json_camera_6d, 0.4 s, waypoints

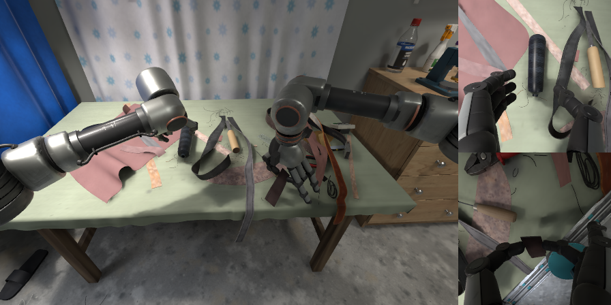R 155 72 612, 10 72 69, 70 44 -56, 26, tips 0 -25 129, 23 89 140, 0 19 132, -23 91 139. L -166 -66 702, -2 33 94, 100 -2 3, 64, tips 0 42 145, 23 -39 147, 0 -39 147, -23 -39 147. Base. Head -12 38. Camera 488, 0 -79 -62
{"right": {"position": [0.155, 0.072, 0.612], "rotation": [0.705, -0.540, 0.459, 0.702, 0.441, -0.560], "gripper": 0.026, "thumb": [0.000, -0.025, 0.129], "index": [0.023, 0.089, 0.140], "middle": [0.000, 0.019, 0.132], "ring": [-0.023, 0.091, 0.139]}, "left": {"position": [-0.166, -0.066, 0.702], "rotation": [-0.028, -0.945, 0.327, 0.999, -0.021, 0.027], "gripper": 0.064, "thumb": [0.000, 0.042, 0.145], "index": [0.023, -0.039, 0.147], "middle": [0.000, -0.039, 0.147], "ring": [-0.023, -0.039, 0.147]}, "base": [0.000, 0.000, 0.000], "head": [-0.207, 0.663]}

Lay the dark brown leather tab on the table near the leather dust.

{"right": {"position": [0.172, 0.094, 0.646], "rotation": [0.706, -0.538, 0.460, 0.700, 0.438, -0.563], "gripper": 0.011, "thumb": [0.000, -0.021, 0.128], "index": [0.023, 0.090, 0.139], "middle": [0.000, 0.014, 0.129], "ring": [-0.023, 0.095, 0.136]}, "left": {"position": [-0.157, -0.066, 0.708], "rotation": [-0.034, -0.940, 0.340, 0.999, -0.024, 0.032], "gripper": 0.064, "thumb": [0.000, 0.042, 0.145], "index": [0.023, -0.039, 0.146], "middle": [0.000, -0.039, 0.146], "ring": [-0.023, -0.039, 0.146]}, "base": [0.000, 0.000, 0.000], "head": [-0.206, 0.663]}
